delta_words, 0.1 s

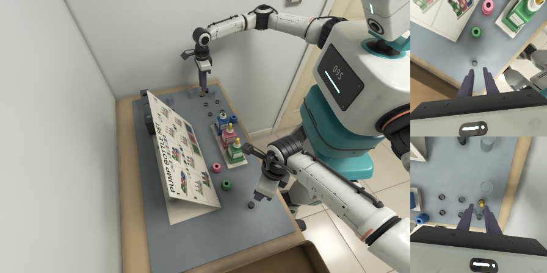R -21 673 820, 0 100 -1, -27 1 96, 32. L 174 637 233, 0 100 0, 47 0 88, 27. Base. Camera 754, -1 81 59, 100 1 0

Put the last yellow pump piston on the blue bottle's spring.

R left 3 down 8 away 7 ccw 1 L right 0 B500500500
